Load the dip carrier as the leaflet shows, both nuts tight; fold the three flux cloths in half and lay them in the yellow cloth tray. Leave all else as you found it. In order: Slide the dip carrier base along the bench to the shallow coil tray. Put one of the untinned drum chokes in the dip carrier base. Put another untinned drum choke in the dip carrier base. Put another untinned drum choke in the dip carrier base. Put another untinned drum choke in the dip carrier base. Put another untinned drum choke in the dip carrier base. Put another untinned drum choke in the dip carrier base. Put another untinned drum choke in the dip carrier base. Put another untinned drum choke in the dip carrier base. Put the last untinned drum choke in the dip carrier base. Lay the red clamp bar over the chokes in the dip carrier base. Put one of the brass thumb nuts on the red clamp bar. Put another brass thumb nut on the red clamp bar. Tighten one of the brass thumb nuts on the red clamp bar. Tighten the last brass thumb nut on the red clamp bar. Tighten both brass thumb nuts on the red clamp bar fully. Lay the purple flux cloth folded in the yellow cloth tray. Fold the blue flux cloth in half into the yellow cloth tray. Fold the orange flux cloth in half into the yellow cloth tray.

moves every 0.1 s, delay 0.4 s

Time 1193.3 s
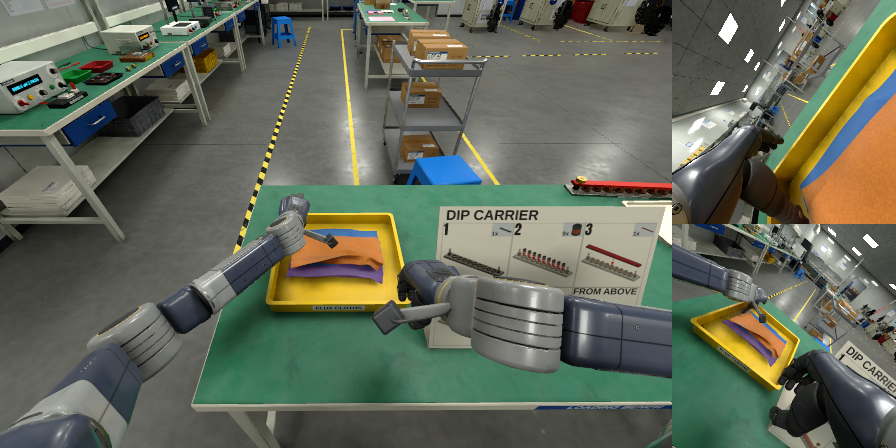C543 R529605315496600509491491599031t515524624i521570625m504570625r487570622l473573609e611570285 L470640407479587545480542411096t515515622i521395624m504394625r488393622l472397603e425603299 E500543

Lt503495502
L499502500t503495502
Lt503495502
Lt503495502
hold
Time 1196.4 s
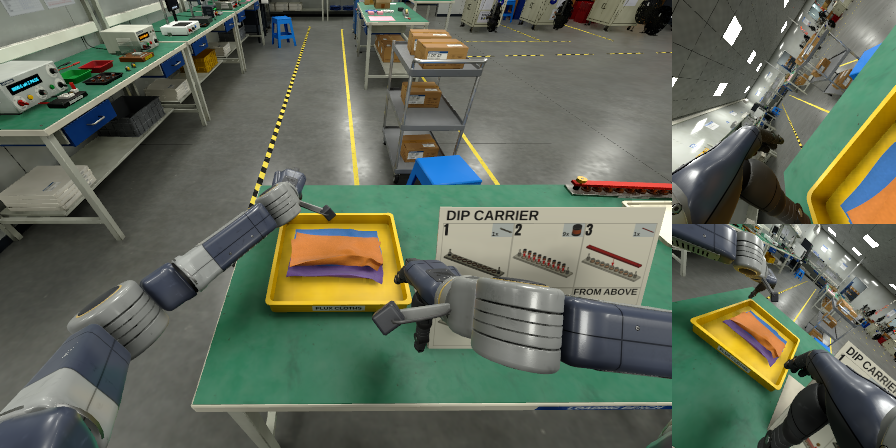C543 R529605315496600509491491599096t515488623i521604625m504606625r487606622l472604603e611570285 L469618407479586546480542411096t515512623i521395624m504394625r488393622l472397603e420594303 E500543

L496491462494499497500e488504490
L496491462494500497500e489504490
L496490463494500497500e490503490
L496490463494499497500e491502491
L496491463494499497500e492503492
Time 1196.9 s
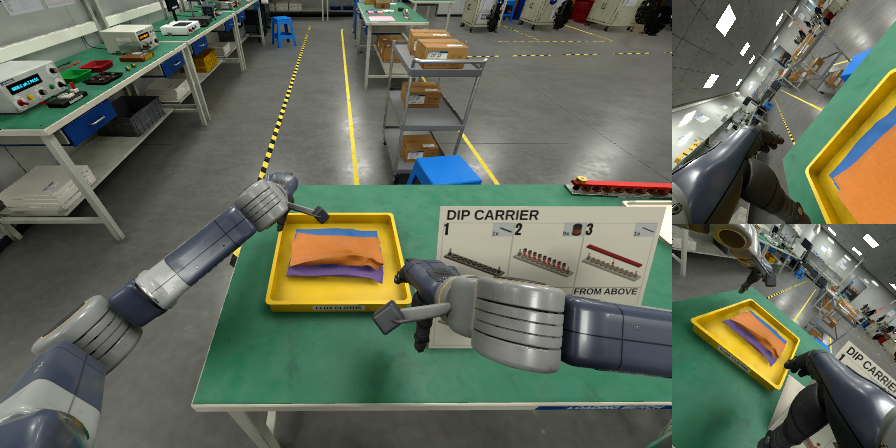C543 R529605315496600508491491599096t515488623i521604625m504606625r487607622l472604603e611570285 L467611388484591538482535408096t515512623i521395624m504394625r488393622l472397603e412597297 E500543

L496494463494500497500e493505491
L497496462494500497500e493506490
L497498462494501497500e494506489
L498500462493501497500e495507489
L498501462493501497500e496507489
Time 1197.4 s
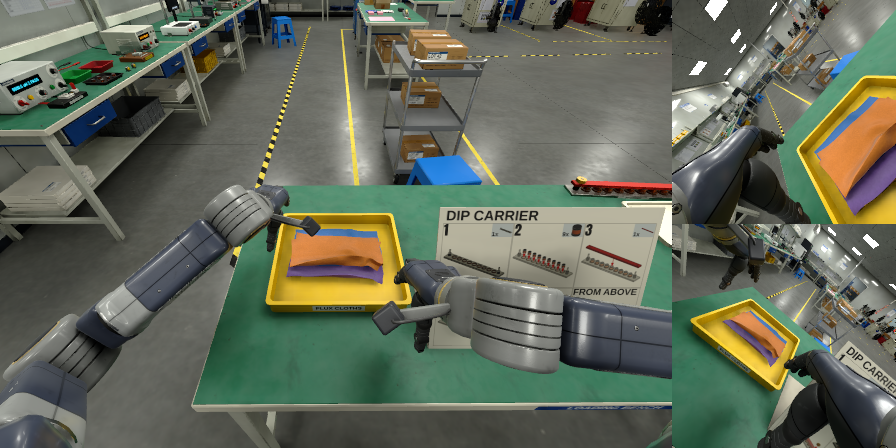C543 R529605315496600508491491599096t515488623i521604625m504606625r487607622l472604603e611570285 L465607368489595528485526405096t515512623i521395624m504394625r488393622l472397603e406599291 E500543

L498500462494501497500e496507489
L498500462494500497500e497507489
L498500462493500497500e498507490
L498500462493501497500e497507490
L498500463494501497500e497506490
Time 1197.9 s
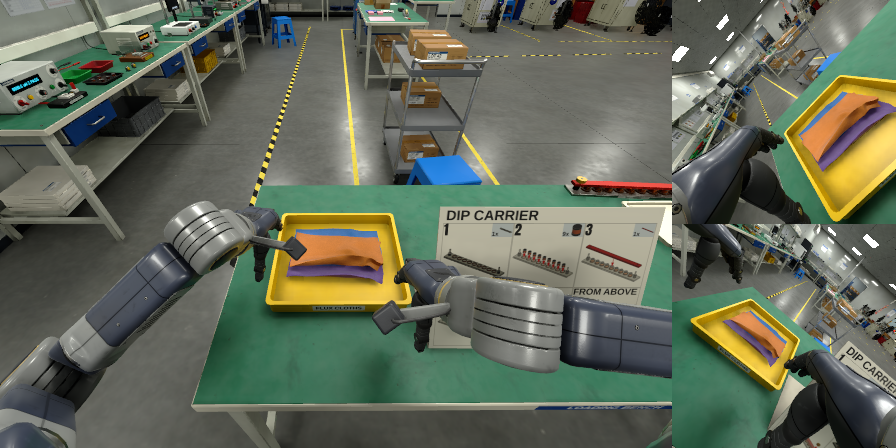C543 R529605315496600508491491599096t515488623i521604625m504606625r487607622l472604603e611570285 L464606347495598518484517403096t515512623i521395624m504394625r488393622l472397603e403603285 E500543

L498500467494501497500e494501491
L498500472495501498500e489494494
L499500479496500499500e489493497
L499500485497500499500e492494497
L500500492e495496498
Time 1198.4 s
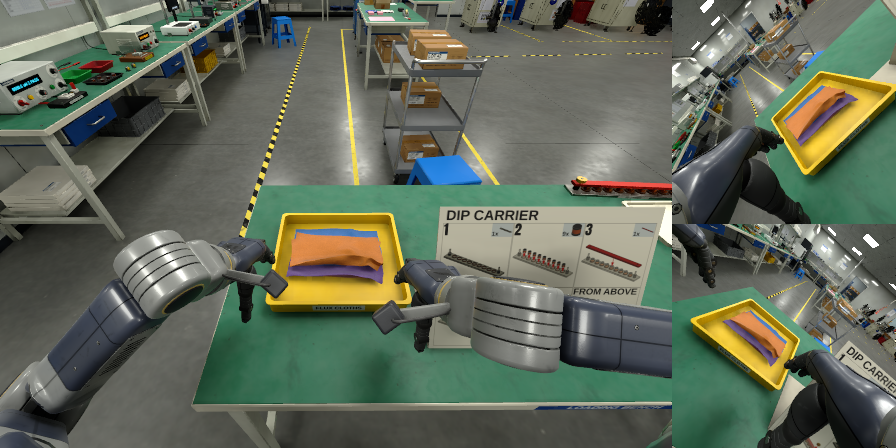C543 R529605315496600508491491599096t515488623i521604625m504606625r487607622l472604603e611570285 L463606326501600507484507402096t515512623i521395624m504394625r488393622l472397603e401607278 E500543

L500500497
hold
hold
hold
hold
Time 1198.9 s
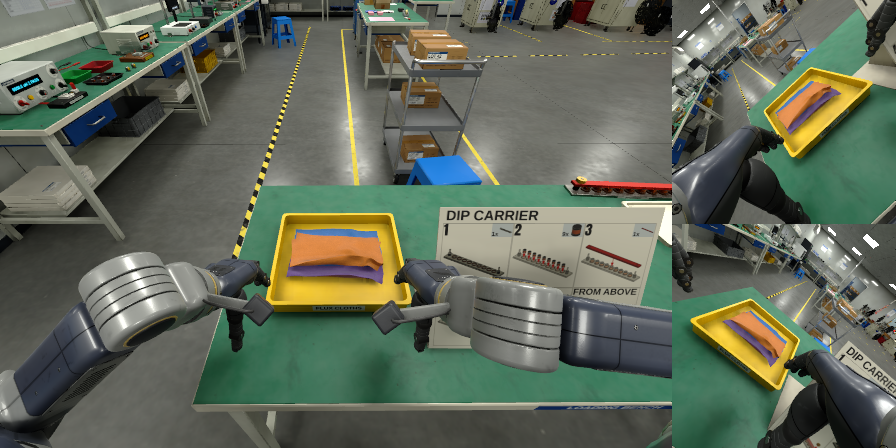C543 R529605316496600508491491599096t515488623i521604625m504606625r487607622l472604603e611570285 L463607315503600501483501401096t515512623i521395624m504394625r488393622l472397603e397604276 E500543

hold
hold
hold
hold
hold
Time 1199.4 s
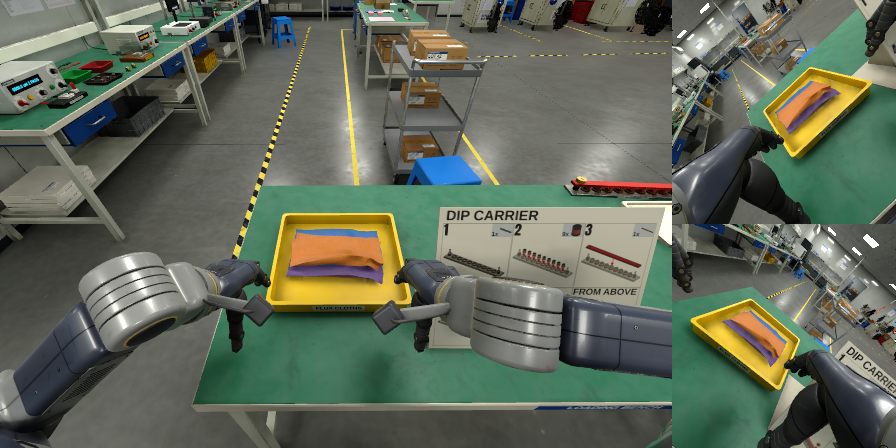C543 R529605316496600508491491599096t515488623i521604625m504606625r487607622l472604603e611570285 L463607315503600500483501401096t515512623i521395624m504394625r488393622l472397603e397604276 E500543

hold
hold
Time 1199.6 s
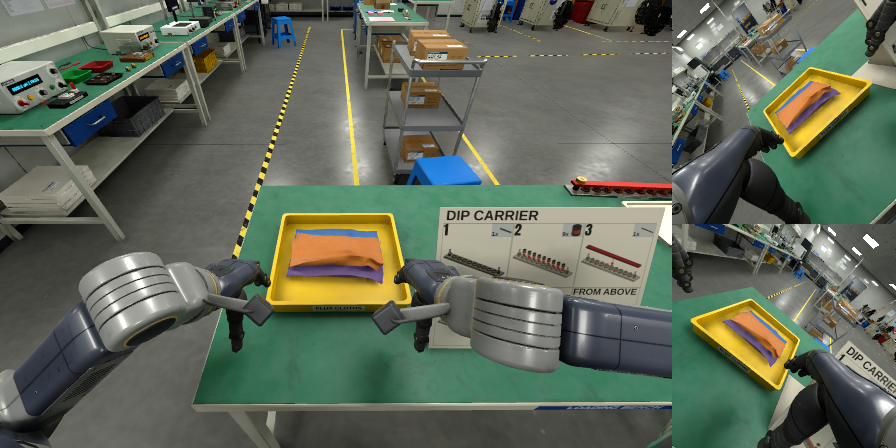C543 R529605316496600508491491599096t515488623i521604625m504606625r487607622l472604603e611570285 L463607315503600500483501401096t515512623i521395624m504394625r488393622l472397603e397604276 E500543

hold
hold
hold
hold
hold
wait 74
done
